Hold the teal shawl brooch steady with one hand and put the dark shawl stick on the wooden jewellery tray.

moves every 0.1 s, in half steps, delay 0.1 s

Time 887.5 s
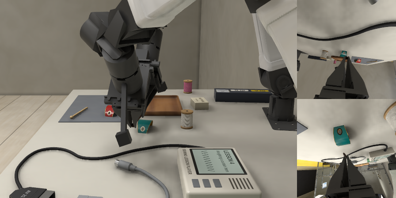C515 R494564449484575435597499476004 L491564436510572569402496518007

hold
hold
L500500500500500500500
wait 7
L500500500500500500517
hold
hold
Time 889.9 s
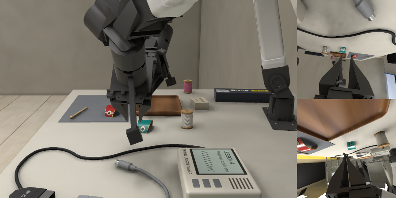C515 R498560478471565430592500461004 L491557426499568573400494504024

R559528666524506486500 L506436444522464505500
R552544646529504484500 L505438446522466505500
R546556619529502484500 L504442452522468505500
R539560581523502483500 L504452461520472505500
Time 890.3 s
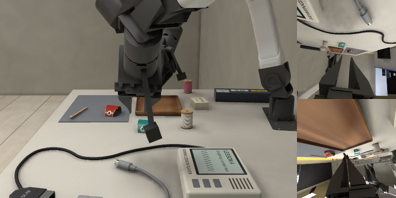C515 R504562501467569435588499453004 L493550417488562577401493490024

R530552549513504484500 L500464470516478504500
R519538527 L497476480
R513528514505502491500 L495484488508488502500
hold
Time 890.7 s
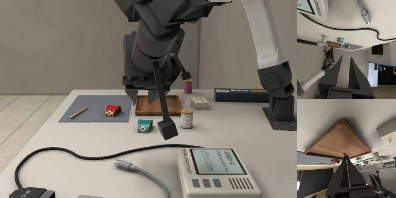C515 R508568510470575442588498452004 L495545413480557580402493481024

hold
R509524505502500497500
R508528502501498498500
R506532501500496500500
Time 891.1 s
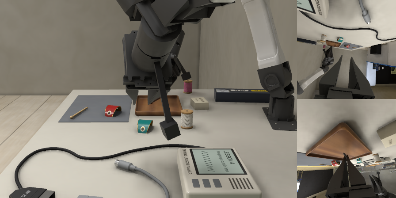C515 R509568510470576443588498452004 L495545413479556580402493479024

R504536500499496502500
R503536499
R501536498498496503500
R501530498
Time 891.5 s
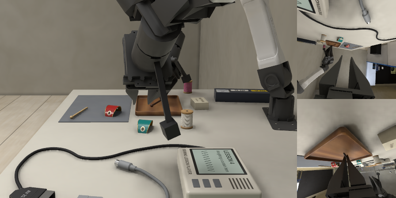C515 R509571510470576442588499453004 L495545413479556580403493479024

R501526498
hold
hold
R500500500500500500500
hold
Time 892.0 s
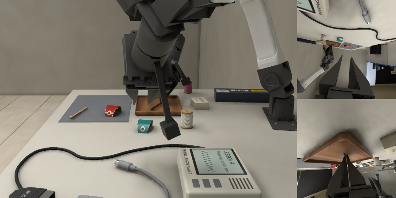C515 R509572510470576442589499454004 L495545413479556580403493479024

hold
hold
R501500503500500500511
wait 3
R500494500499502502500
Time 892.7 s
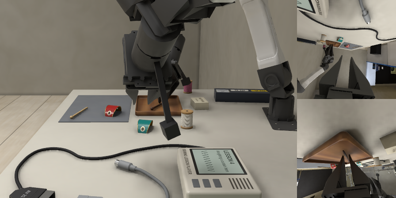C515 R509572510470576442589499453015 L495545413479556580403493479024

R503476499495510504500
R506454497492518507500
R513424493487530511500
R523398488483542518500
R537386479478550522500
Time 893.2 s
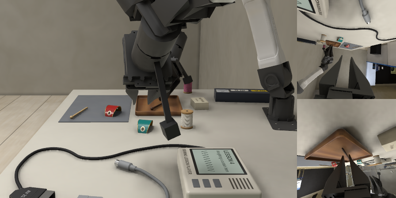C515 R509569510466574443586500449015 L495545413479556580403493479024

R550388468475554525500
R562402459470554525500
R567420455468550521500
R562440454468542516500
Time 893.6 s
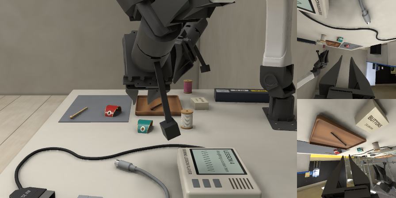C515 R517555508446566448573505432015 L494545413479556580403493479024

R551460458470532513500
R533476466
hold
hold
